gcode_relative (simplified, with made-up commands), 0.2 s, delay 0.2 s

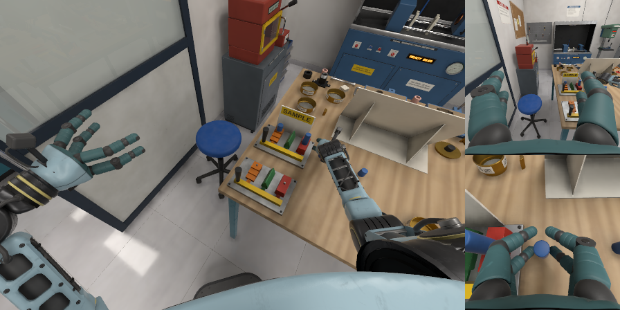R 536 -546 72, 51 -51 -70, -71 -71 0, 11, tips 19 -15 130, 19 12 129, -19 18 131, -19 -20 131. L 447 157 451, 73 -68 -7, -68 -73 -2, 112, tips 19 66 131, 19 -66 131, -19 -66 131, -19 66 131. Base. Camera 123 -19 749, 57 -14 -81, -24 -97 0

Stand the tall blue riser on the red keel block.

T1 G91 G1 X0.0 Y0.0 Z0.0 A0.0 B0.0 C0.0 S19.7
T1 M100 (ring) 0.0 1.9 -0.8
